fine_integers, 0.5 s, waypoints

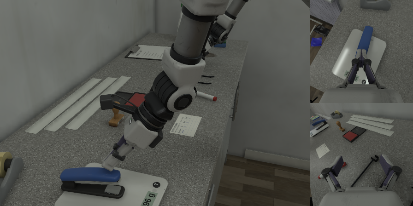R 609 -343 94, 56 73 -40, 72 -66 -21, 96. L 581 362 104, 58 25 -78, 39 -92 0, 0. Camera 308 844 533, 29 -84 -46, -95 -33 0
60885,-34255,9397,-20903,-7462,-12269,9600,58051,36218,10366,-27857,-5647,-9866,0

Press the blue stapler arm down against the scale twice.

60900,-34252,9374,-20910,-7468,-12274,9600,57717,36224,7749,-27853,-5655,-9867,48
